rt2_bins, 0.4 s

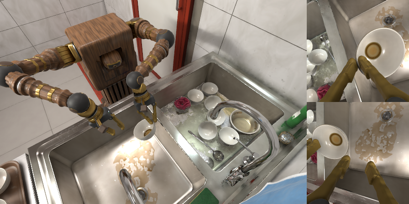R 555 -201 308, 30 36 -89, -22 -88 -43, 35. L 600 -43 289, 51 3 -86, -13 -99 -11, 4. Camera 922 -236 946, -50 31 -81, 57 82 -3

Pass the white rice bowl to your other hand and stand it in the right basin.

0 128 142 126 128 128 128 165 123 130 115 91 172 129 254
